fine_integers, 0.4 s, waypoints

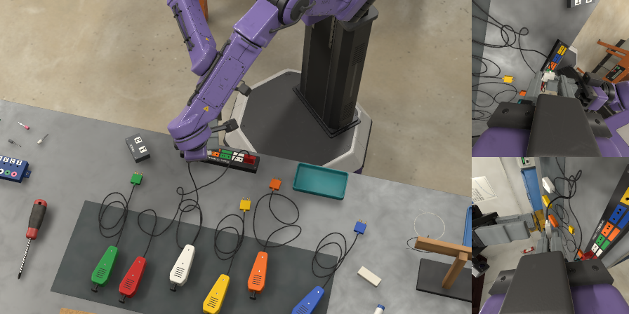R 494 314 115, 44 84 -32, -16 -28 -95, 9. L 535 320 151, -19 -28 -94, -40 -85 33, 35. Camera 907 1184 1755, -24 -43 -87, -86 51 -2
49444,31434,11498,-18538,4676,-3231,882,53498,31953,15093,27466,-6226,-1834,3485

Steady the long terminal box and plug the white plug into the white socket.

49380,31353,11349,-19315,248,-6650,22,53710,32420,16630,23523,-13921,-1779,3485
